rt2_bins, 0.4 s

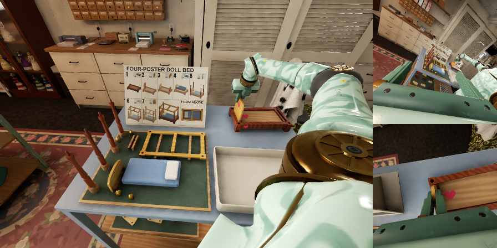R 393 -751 129, 23 -25 -94, -74 -68 0, 7. L 353 405 369, 49 -86 -14, -78 -51 36, 110. Base. Head -48 40. Camera 131 -63 543, 51 -57 -64, -74 -67 0

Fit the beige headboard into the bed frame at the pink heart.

0 128 128 124 128 128 128 255 128 128 128 128 128 128 0 128 128 128 128 128
